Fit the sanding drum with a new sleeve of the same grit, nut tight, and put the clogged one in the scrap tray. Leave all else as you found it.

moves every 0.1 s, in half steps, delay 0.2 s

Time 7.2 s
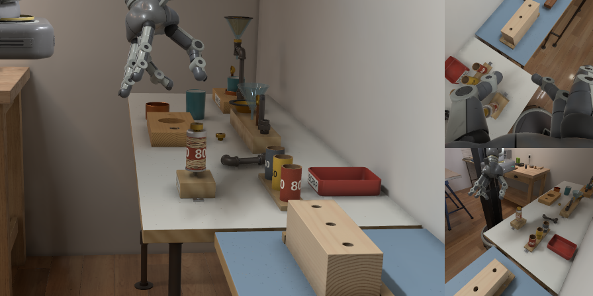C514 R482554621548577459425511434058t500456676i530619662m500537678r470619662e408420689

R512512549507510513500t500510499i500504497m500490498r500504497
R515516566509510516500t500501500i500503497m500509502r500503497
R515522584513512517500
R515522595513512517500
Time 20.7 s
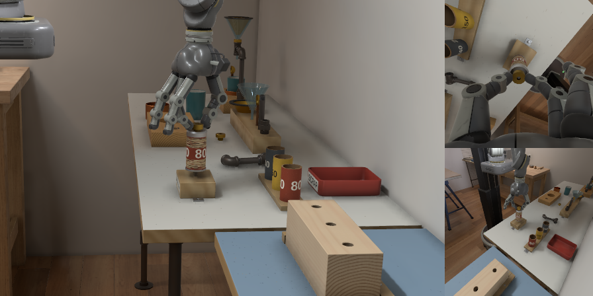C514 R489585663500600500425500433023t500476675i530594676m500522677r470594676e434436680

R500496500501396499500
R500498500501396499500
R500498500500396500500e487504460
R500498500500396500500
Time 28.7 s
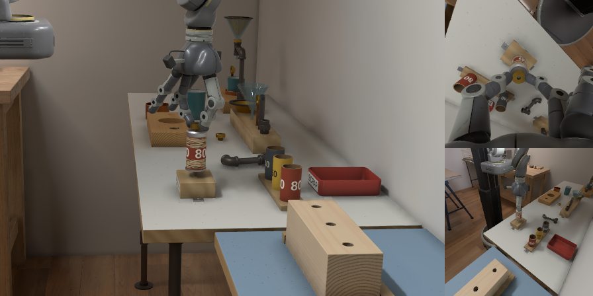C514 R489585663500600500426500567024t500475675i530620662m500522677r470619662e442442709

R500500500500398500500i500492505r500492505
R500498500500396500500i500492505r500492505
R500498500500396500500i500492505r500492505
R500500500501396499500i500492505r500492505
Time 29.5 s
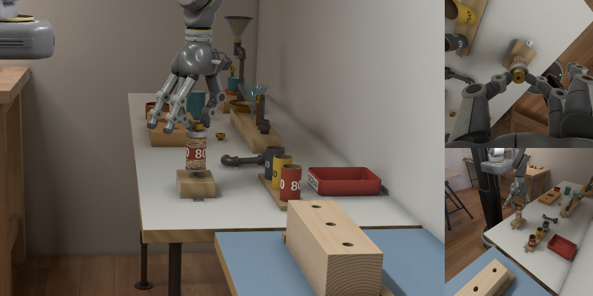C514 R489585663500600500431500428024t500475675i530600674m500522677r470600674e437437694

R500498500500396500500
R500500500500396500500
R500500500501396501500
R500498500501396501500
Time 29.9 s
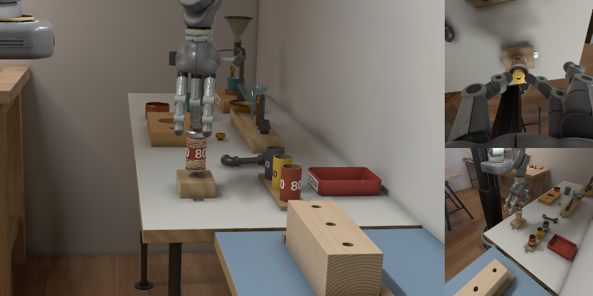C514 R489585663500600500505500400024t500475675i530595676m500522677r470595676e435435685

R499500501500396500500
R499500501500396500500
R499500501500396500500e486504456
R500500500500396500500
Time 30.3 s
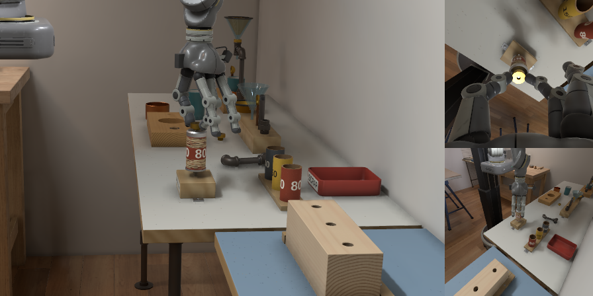C514 R489585663500600500576500435024t500475675i530595677m500522677r470595677e432435677

R499498499501396501500
R500500500501396501500
R500500500500396500500
R499498499500396500500
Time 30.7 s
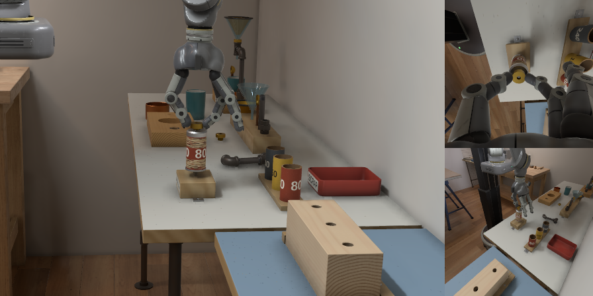C514 R489584663499600500599501511024t500475675i530595677m500522677r470595677e430436668

R499500499500396500500
R500500500500396500500
R500500500500396500500
R499500499500396500500
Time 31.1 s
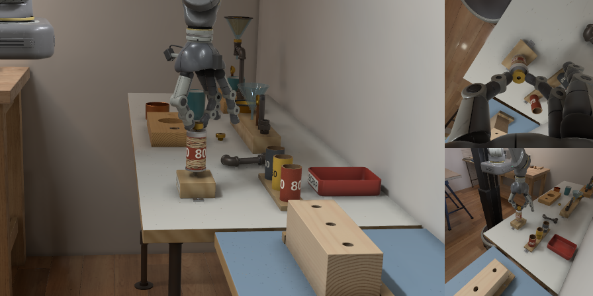C514 R489584663500600500560500580024t500475675i530595677m500522678r470595677e427438661

R499500499500396500500
R500500500500396500500
R500500500500396500500e489516461
R500500500500396500500
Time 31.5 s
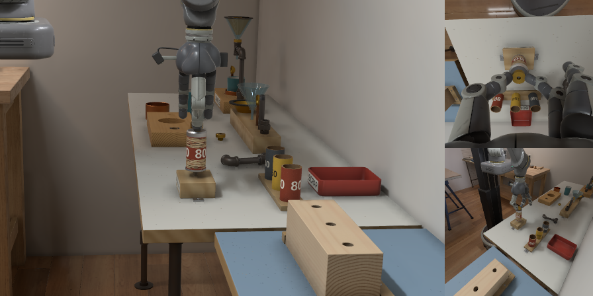C514 R489584663500600500483501598024t500475675i530595677m500522677r470595677e425440654

R500500500500396500500
R500500500500400500500e486520464
R500500500500412500500
R500498500500426500500
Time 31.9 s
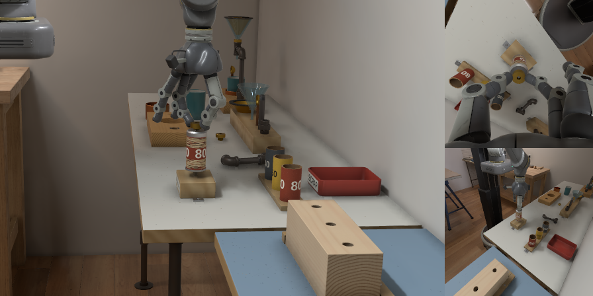C514 R489584663500600500417501556024t500475675i530595677m500522677r470595677e423443646

R500500500500452500500
R500500500500480500500
hold
hold
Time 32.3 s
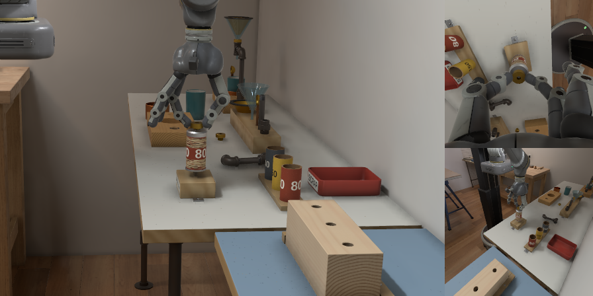C514 R489584663500600500401500512024t500475675i530595677m500522677r470595677e421447641

R500500500500502500500t500507498m500488496
R500500500500506500500t500502499m500496499
R500500500500528500500t500499500m500501500e501500501
R500500500500554500500t500498500m500502500
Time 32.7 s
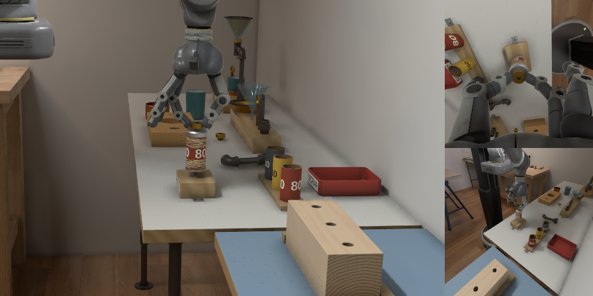C514 R489584663500600500401500512024t500475675i530595677m500522678r470595677e421447641

R500500500500578500500t500497500m500503500
R500500500500594500500t500495500i500502499m500505500r500502499
R500500500500600500500t500494500i500516491m500505500r500516491
R500498500500604500500t500496500i500517491r500517491
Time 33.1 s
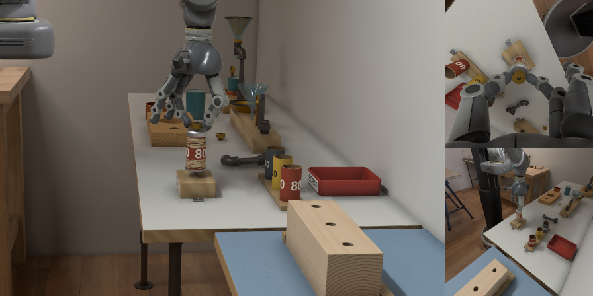C514 R489584663500600500417500556030t500472675i530595677m500525678r470595677e422445643

R500498500500606500500i500516490r500516490
R499500501500604500500i500515489r500515489e509488524
R499500501500604500500i500512491r500512491
R500500500500604500500i500510492r500510492
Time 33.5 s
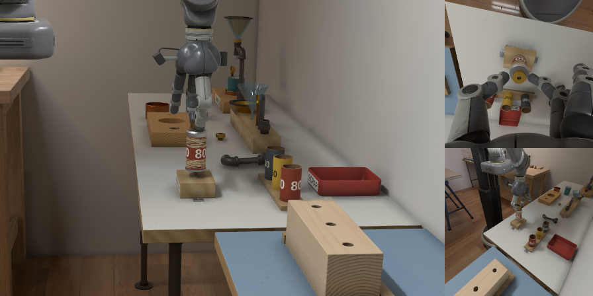C514 R489584663500600500484500599039t500468676i530612667m500530678r470612667e424441650

R500500500500604500500
R499500501500604500500
R500500500500604500500
R500498500500604500500i500501499r500501499
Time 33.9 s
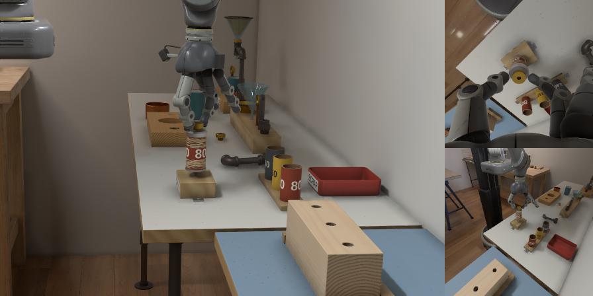C514 R489584663500600500561500579039t500468676i530624658m500530678r470624658e426439657

R500500500500604500500
R500500500500604500500
R500498500500604500500e507494529
R500498500500604500500
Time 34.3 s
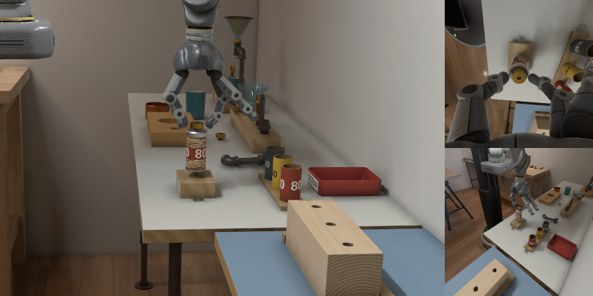C514 R489584663500600500600500510039t500468676i530625657m500530678r470624657e429437665

R500500500500604500500
R500500500500604500500
R499500501500604500500
R499500501500604500500
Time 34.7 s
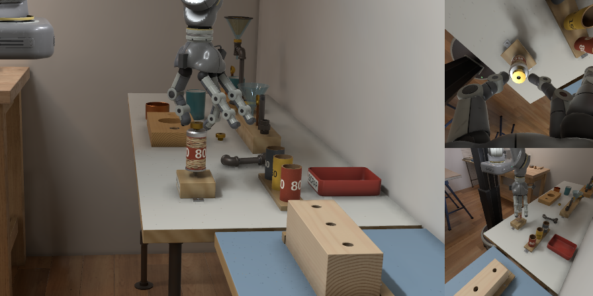C514 R489584663500600500575501434039t500468676i530625657m500530678r470625657e431436672

R500500500500602500500
R500500500500602500500
R500500500499604501500e510502534
R500500500499604501500
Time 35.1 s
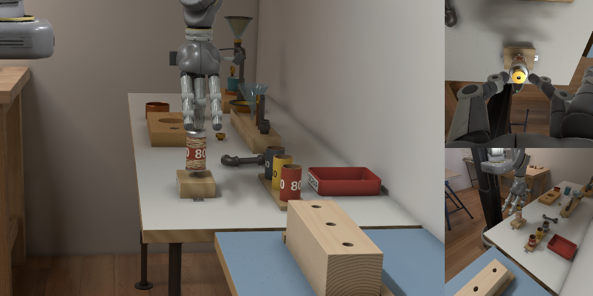C514 R489584663500600501504501400039t500468676i530625657m500530678r470625657e433435681

R500500500499604499500
R499500501499604499500
R499500501500604500500
R500500500500604500500
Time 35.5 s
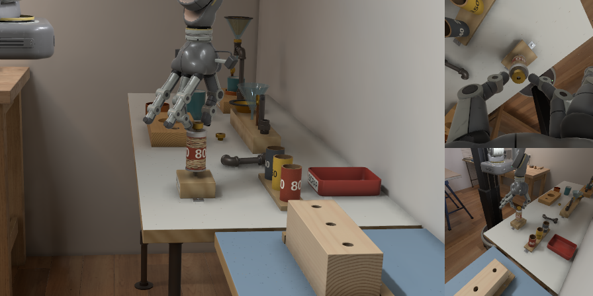C514 R489584663501600500429501429039t500468676i530625657m500530678r470625657e436436689

R501500499499602501500e513510540
R500500500499602501500
R500502500500604500500
R499502501500602500500
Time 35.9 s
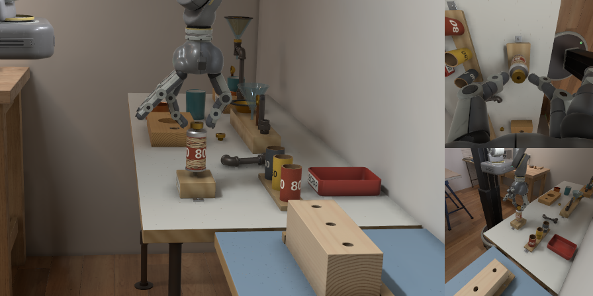C514 R489584663500600500400500502039t500468676i530625657m500530678r470625657e438438698

R500500500500588500500e516524559
R500500500500568500500e519532567
R501500501500538500500
hold
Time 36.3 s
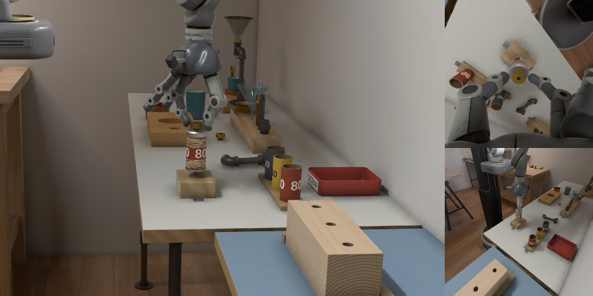C514 R489584663500600500427500569039t500468676i530625657m500530678r470625657e442442710

hold
R499500499
hold
hold
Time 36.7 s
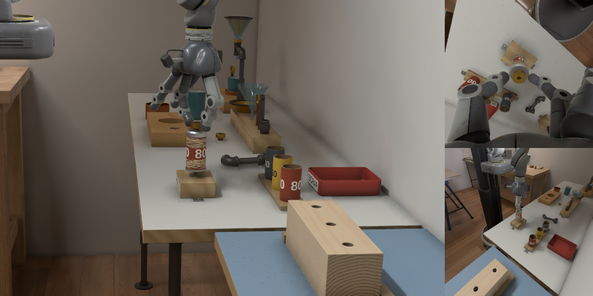C514 R489584663500600500435500576039t500468676i530625657m500530678r470625657e443445715

hold
R500502500
hold
hold
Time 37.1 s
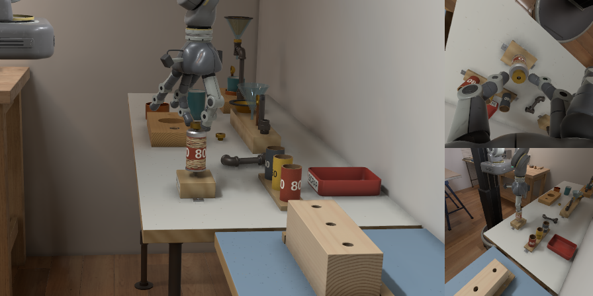C514 R489584663500600500435500576039t500468676i530625657m500530678r470625657e443445715

hold
Rt500504500m500495500e502506511
hold
R499500501t500504500e504508516
R499498499500498500500t500504500m500495500e504508516
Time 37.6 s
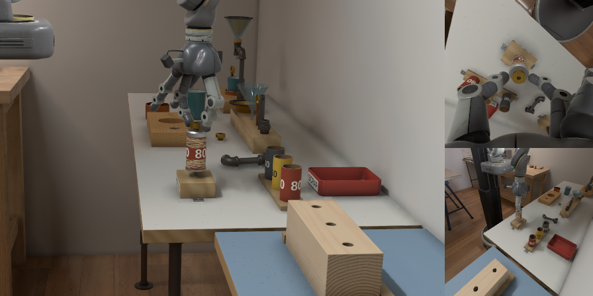C514 R489584663500600500435500576038t500468676i530625657m500529678r470625657e443445716

Rt500504500m500495500
R500500500500494500500t500504500
R499500499500472500500t500500501m500499500
R499500499500446500500t500504499i500497502m500493498r500497502
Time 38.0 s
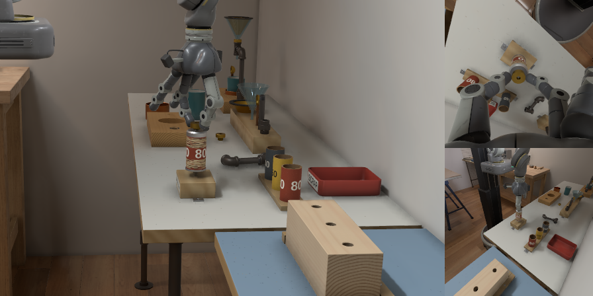C514 R489584663500600500434500575027t500473676i530625657m500523678r470625657e444447718

R500500500500420500500t500508497i500493506m500486495r500493506
R500500500500404500500t500511496i500493506m500482493r500493506
R500498500500398500500i500492506r500492506
R500498500500396500500t500512497i500492506m500483494r500492506
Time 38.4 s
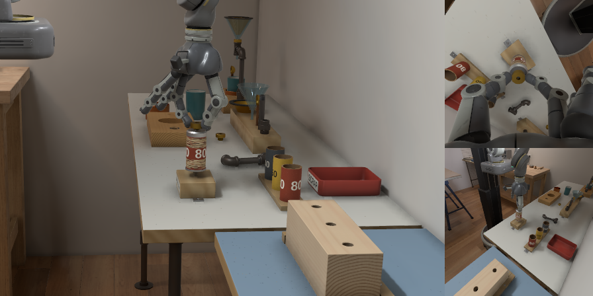C514 R489584663500600500410500544025t500474676i530622659m500522678r470622659e443444713

R500498500500396500500t500512496i500492506r500492506e485480448
R500498500500396500500i500492505r500492505
R500498500501396499500t500511496i500492505r500492505
R499498501501396499500i500492505r500492505
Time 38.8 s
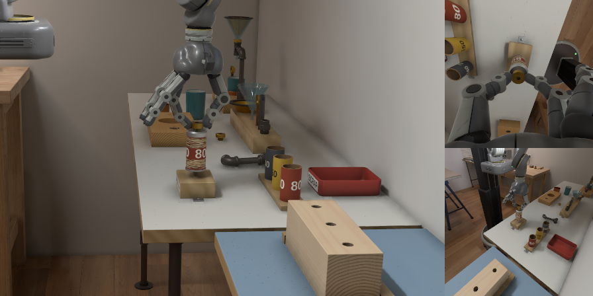C514 R489584663500600500406500465024t500474676i530613666m500521678r470613666e440439703

R499498501500396500500i500492505r500492505
R499498501500396500500i500492504r500492504
R499498501500396500500
R497498500501396501500
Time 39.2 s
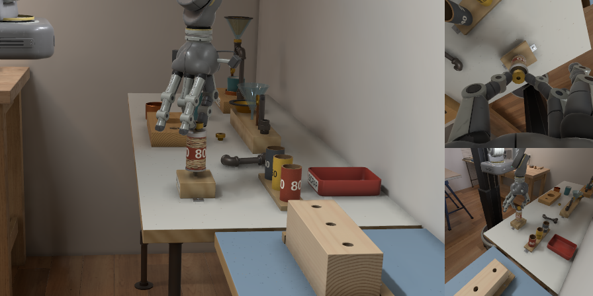C514 R489584663500600500461500408024t500475675i530603672m500522678r470603673e437436693

R497498500501396501500i500496501r500496501
R497498500500396500500
R497498500500396500500
R497498500501396501500e486500456
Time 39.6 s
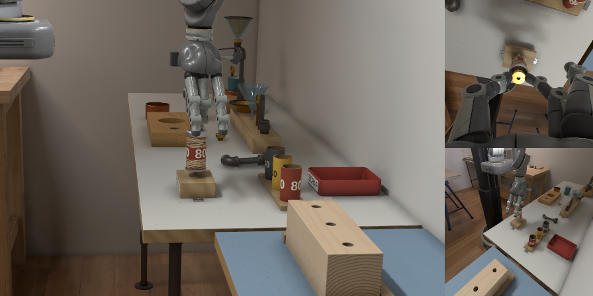C514 R489584663500600500541500409024t500475675i530597675m500522678r470597675e434435685

R497498500501396501500
R497498500500396500500
R497498500500396500500
R497498500501396501500
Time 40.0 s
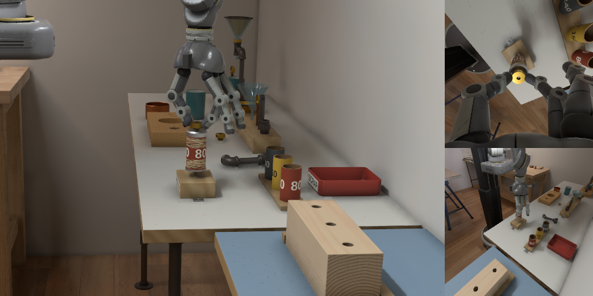C514 R489584663500600500595500467024t500475675i530594676m500522678r470594676e432435676

R499498499501396501500
R497500497500396500500
R499498499500396500500
R499498499500398500500
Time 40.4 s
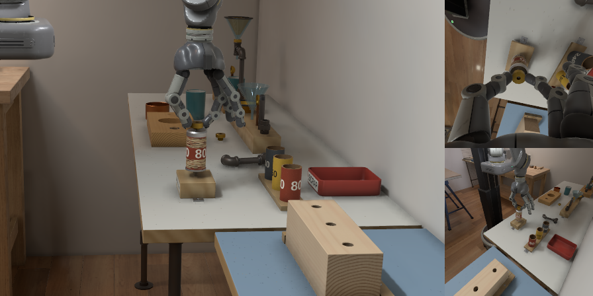C514 R489584663500600500589500547024t500475675i530594676m500522678r470594676e429436668

R499500499500396500500
R499498499500396500500
R499498499500396500500
R499498499500396500500
